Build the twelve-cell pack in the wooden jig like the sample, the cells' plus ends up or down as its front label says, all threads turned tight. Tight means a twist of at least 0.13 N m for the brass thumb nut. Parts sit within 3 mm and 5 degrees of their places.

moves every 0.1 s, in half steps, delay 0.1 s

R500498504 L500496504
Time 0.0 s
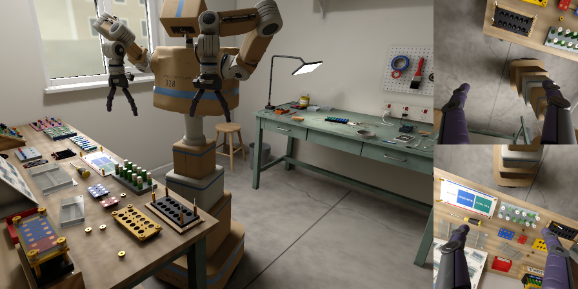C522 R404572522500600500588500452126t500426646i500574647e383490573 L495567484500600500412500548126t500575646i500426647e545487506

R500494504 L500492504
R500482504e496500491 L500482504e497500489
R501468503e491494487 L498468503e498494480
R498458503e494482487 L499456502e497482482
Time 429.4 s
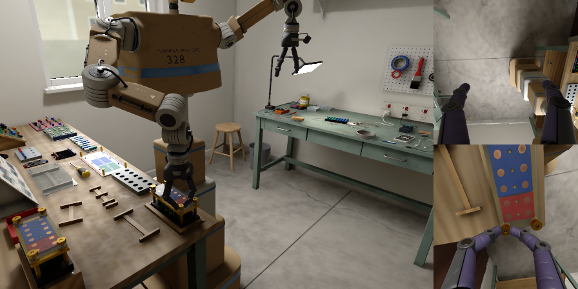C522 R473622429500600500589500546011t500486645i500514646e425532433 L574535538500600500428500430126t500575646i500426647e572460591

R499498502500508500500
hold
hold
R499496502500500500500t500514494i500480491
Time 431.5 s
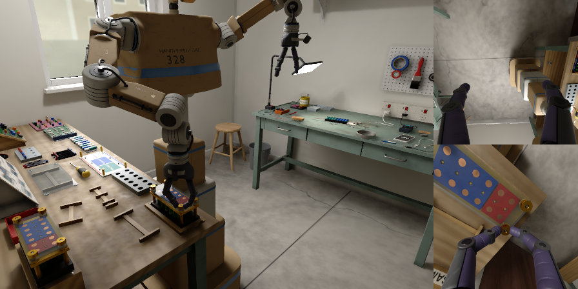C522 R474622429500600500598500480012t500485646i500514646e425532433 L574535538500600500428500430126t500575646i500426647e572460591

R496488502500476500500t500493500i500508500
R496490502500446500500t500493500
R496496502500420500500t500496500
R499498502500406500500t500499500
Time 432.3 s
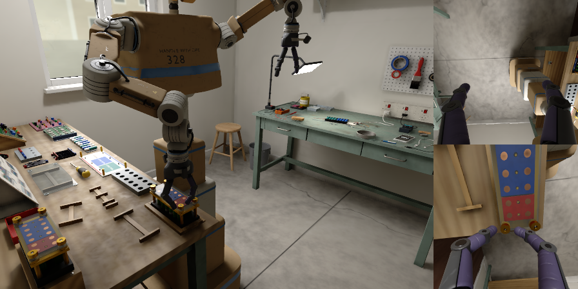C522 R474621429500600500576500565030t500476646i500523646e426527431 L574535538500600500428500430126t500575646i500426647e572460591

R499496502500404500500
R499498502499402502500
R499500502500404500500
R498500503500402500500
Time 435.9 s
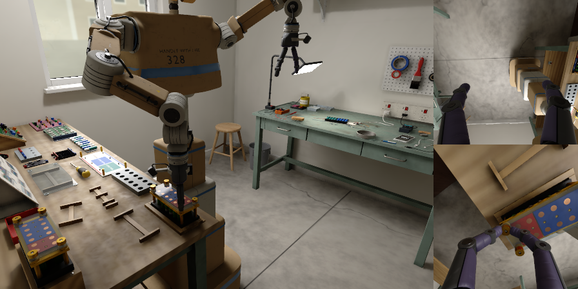C522 R473623429500600499481501598010t500487645i500514645e428523430 L574535538500600500428500430126t500575646i500426647e572460592

R499496502500522500500
hold
hold
hold
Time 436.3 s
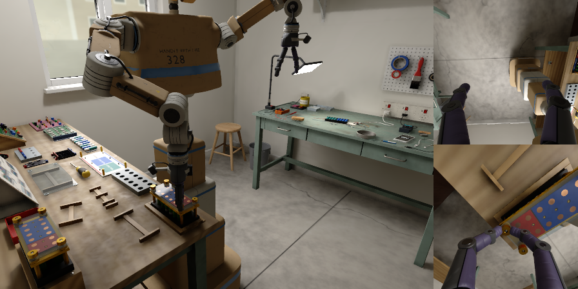C522 R473623429500600500495500600010t500487645i500514645e428524430 L574535538500600500428500430126t500575646i500426647e572460591

hold
hold
R499494502
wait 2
R499494502500516500500
R499494502500530500500
R499496502500522500500
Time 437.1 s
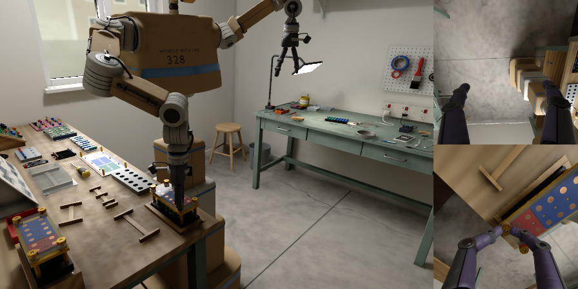C522 R473622429500600500502500600010t500487645i500514646e428524431 L574535538500600500428500430126t500575646i500426647e572460591

hold
hold
R499494502498512499500e503494499
R499494502498520499500
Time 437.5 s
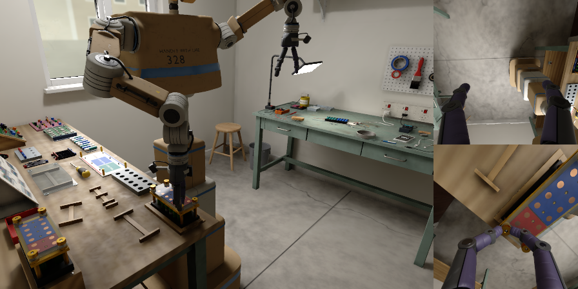C522 R473622429500600500509500600010t500487645i500514646e428525431 L574535538500600500428500430126t500575646i500426647e572460591

R499496502500514500500
hold
hold
R499494502500512500500
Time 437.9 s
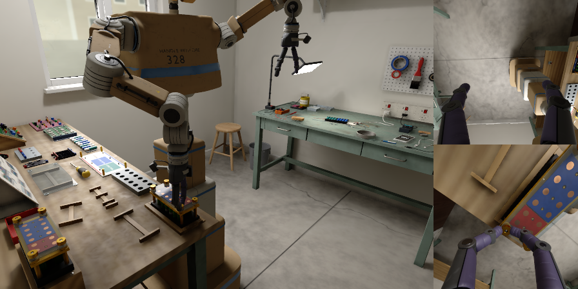C522 R473622429500600499517501598010t500487645i500514646e428524431 L574535538500600500428500430126t500575646i500426647e572460591

R499494502500520500500
hold
R499496502500506500500
hold
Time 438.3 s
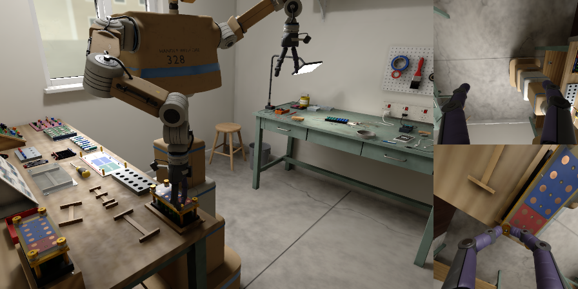C522 R473622429500600500525501597010t500487645i500514646e428525431 L574535538500600500428500430126t500575646i500426647e572460591

hold
R499494502499512497500
R499494502499522497500
R499496502500518500500
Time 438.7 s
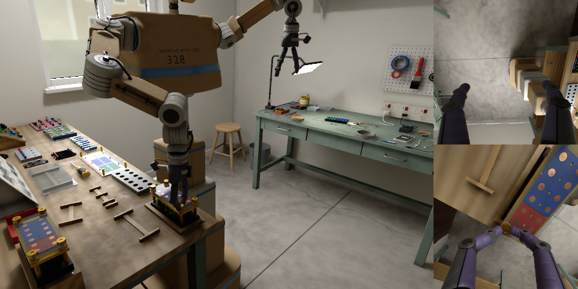C522 R473622429500600499531500595011t500487645i500514646e427525431 L574535538500600500428500430126t500575646i500426647e572460591

hold
hold
R499494502500512500500
R499494502500522500500
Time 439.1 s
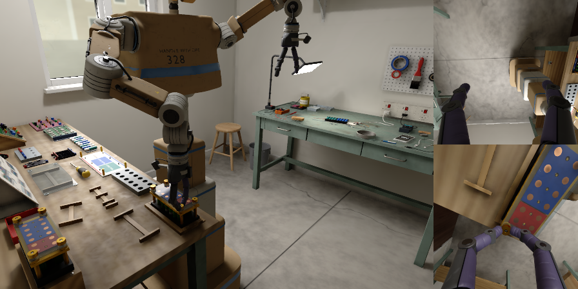C522 R474622429500600500537500593011t500487645i500514646e427525431 L574535538500600500428500430126t500575646i500426647e572460591

R496496502500518500500
hold
R491498506
Rt500520489i500471484
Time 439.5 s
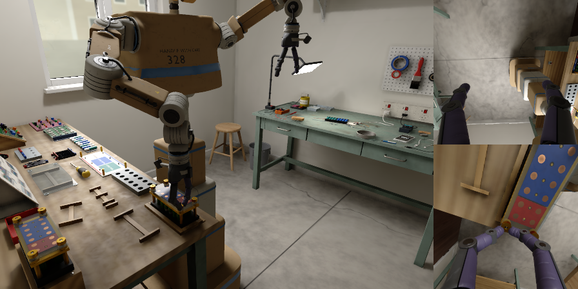C522 R474622428501600499546500589007t500489645i500512645e427526431 L575535538500600500428500430126t500575646i500426647e572460592

hold
hold
R490500505501498503500t500510496i500486494
R487504506501496503500t500496502i500503501
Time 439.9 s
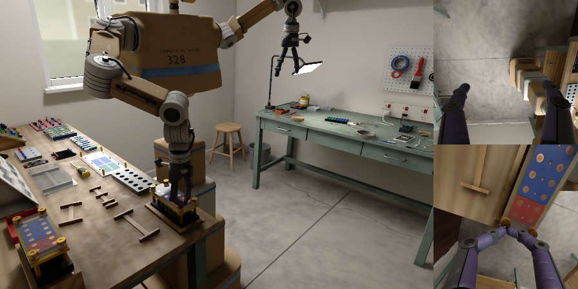C522 R475621428501600499546500589000t500493643i500509644e427525431 L575535538500600500428500430126t500575646i500426647e572460592

Rt500494502i500505501
R487506506501494503500t500492502i500507501
R487506506501482503500t500488502i500509501
R490504505502470501500t500486503i500510501
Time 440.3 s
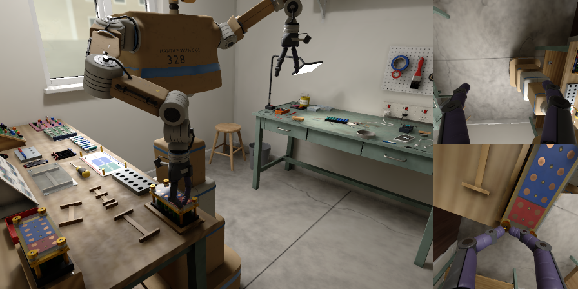C522 R474621429500600499542501591009t500488644i500514645e427525431 L574535538500600500428500430126t500575646i500426647e572460592

R494502506502462501500t500489502i500509502
R498498503500462500500t500496501i500504501
R499498502500476500500t500501500i500500501
R497496501500492500500
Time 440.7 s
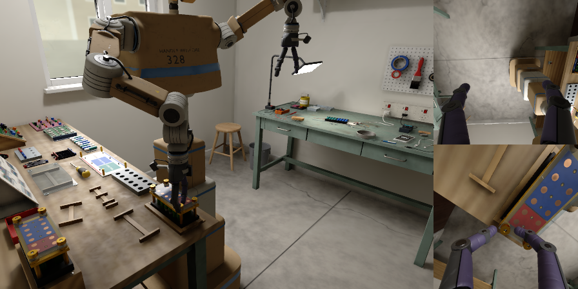C522 R473622429500600499518501598030t500476646i500523646e427525431 L574535538500600500428500430126t500575646i500426647e572460591

hold
hold
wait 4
R496498502
hold
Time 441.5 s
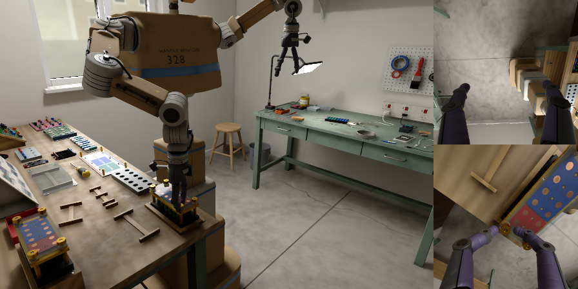C522 R473622429500600499516501599026t500478646i500521647e427525431 L574535538500600500428500430126t500575646i500426647e572460591

R499498502
R499498502
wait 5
Rt500504500i500495500
R497496501t500505500
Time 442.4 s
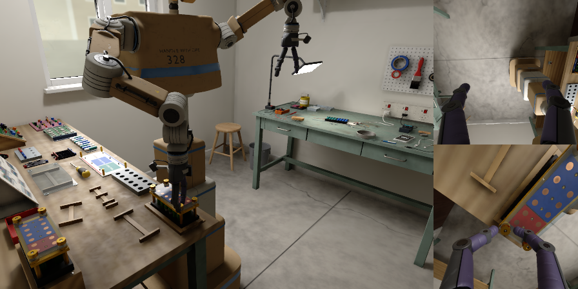C522 R473622429500600499516501599026t500478646i500521647e427525431 L574535538500600500428500430126t500575646i500426647e572460591

R497496501500498500500i500495500
Rt500505500i500494500
Rt500501500i500498499
Rt500507498i500489496
Rt500516493i500476488
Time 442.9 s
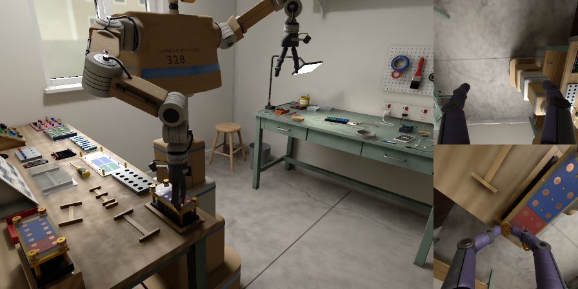C522 R473622429500600500516500599013t500485646i500514646e427525431 L574535538500600500428500430126t500575646i500426647e572460591

Rt500524487i500465479
Rt500524487i500465479
R496496502500504500500t500524487i500464479
R498496503500512500500
R498496503500518500500
R499496502500522500500
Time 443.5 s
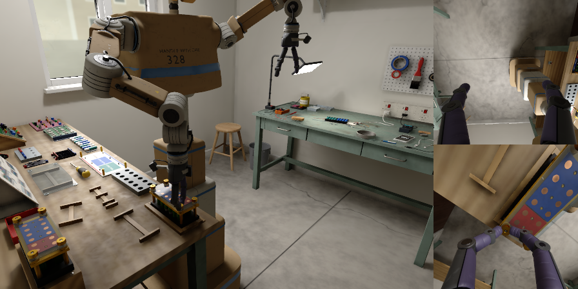C522 R473622429500600500521500598010t500486645i500513646e427525431 L574535538500600500428500430126t500575646i500426647e572460591

R499496502500522500500
R498496503498514499500
R498496503498506499500
hold
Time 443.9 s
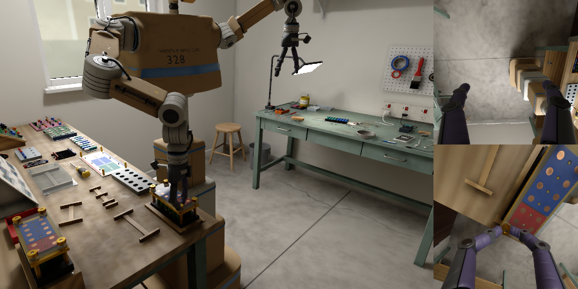C522 R473622429500600499532501595010t500486645i500513646e427526431 L574535538500600500428500430126t500575646i500426647e572460591

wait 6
Rt500514494i500479490
Rt500501500i500498500
Rt500498500i500502500
R497496501t500497500i500504500
Rt500495500i500506500
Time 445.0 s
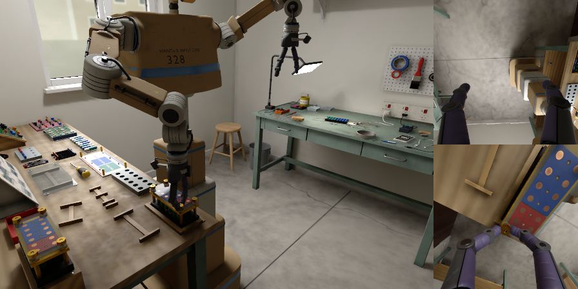C522 R473622429500600499533501595014t500484646i500515647e426526431 L574535538500600500428500430126t500575646i500426647e572460592

Rt500495500i500506500
Rt500497500
R499498502i500502500
hold
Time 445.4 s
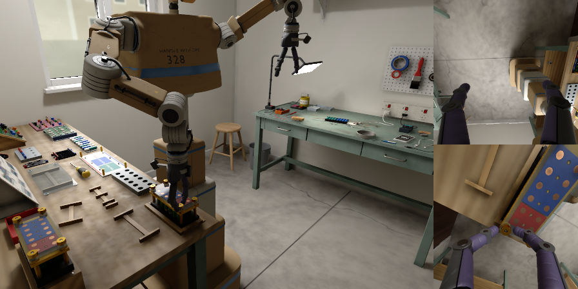C522 R473622429500600499533501594025t500479646i500521646e426526431 L574535538500600500428500430126t500575646i500426647e572460591

hold
Rt500494500i500505500
R499496502500498500500t500483500i500517500
R499496502500500500500
R499494502
R496478502
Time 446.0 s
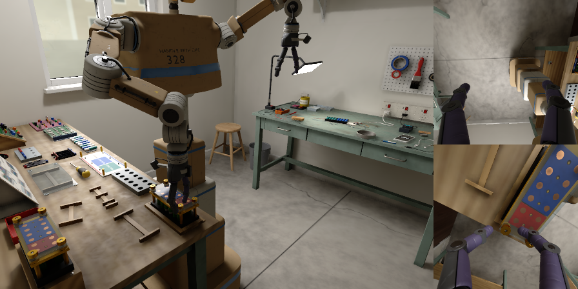C522 R473622429500600499533501595050t500466646i500533647e427525431 L574535538500600500428500430126t500575646i500426647e572460591

R496454502
R492432509t500499500e491460485
R484416518e488440481
R467418534e479428480
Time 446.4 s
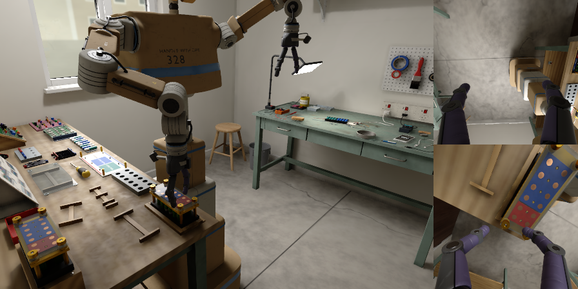C522 R473614430500600499533501594059t500462646i500538646e424521429 L574535538500600500428500430126t500575646i500426647e572460591

R452430550e475430484
R444440559e474432489
R443446561e481436493
R456462548e486458496
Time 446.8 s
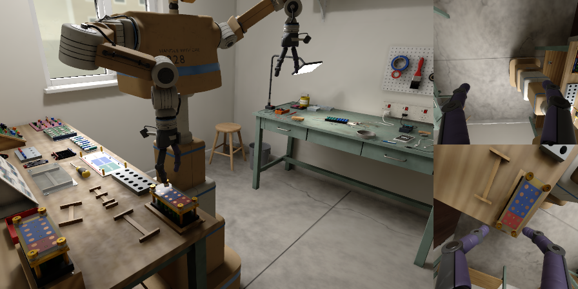C522 R464598439501600498533501594059t500462646i500538646e418505425 L574535538500600500428500430126t500575646i500426647e572460591

R470472533
R482484517
hold
hold
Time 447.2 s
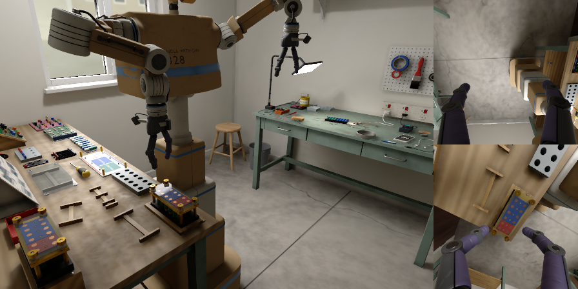C522 R457592446500600499533501594059t500462646i500538646e415499424 L574535538500600500428500430126t500575646i500426647e571460591

hold
hold
hold
hold
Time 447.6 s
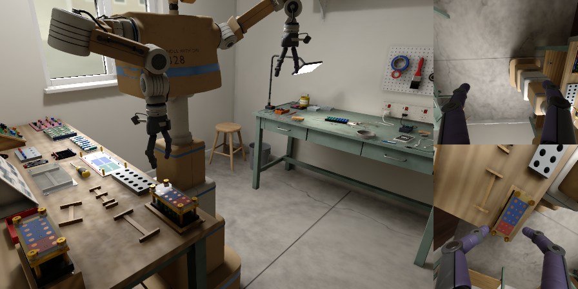C522 R457592446500600499533501594059t500462646i500538646e415499424 L574535538500600500428500430126t500575646i500426647e571460591

hold
hold
hold
hold
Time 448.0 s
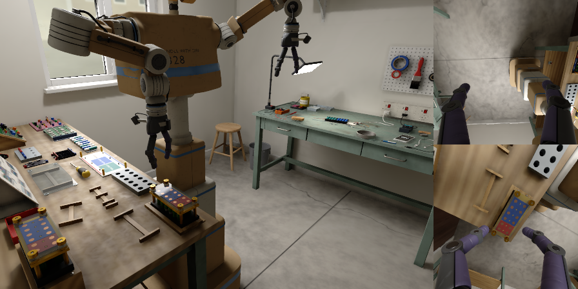C522 R457592446500600499533501594059t500462646i500538646e415499424 L574535538500600500428500430126t500575646i500426647e571460591

hold
hold
hold
hold
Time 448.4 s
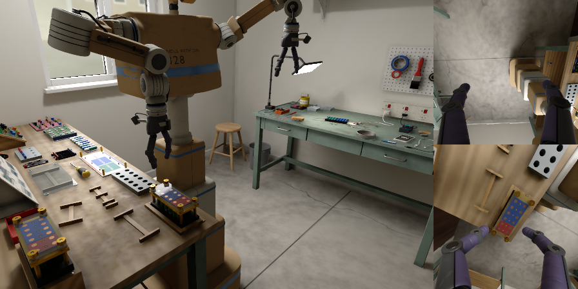C522 R457592446500600499533501594059t500462646i500538646e415499424 L574535538500600500428500430126t500575646i500426647e571460591

done
